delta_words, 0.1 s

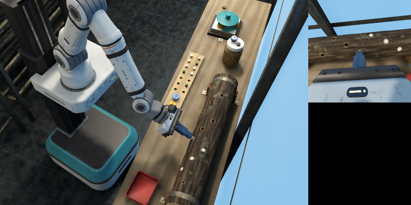R 136 1035 553, 77 56 -31, -37 0 -93, 0. Base. Camera 1161, 0 83 56, 100 0 0

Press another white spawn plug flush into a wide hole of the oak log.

R right 4 down 3 near 2 B500500500
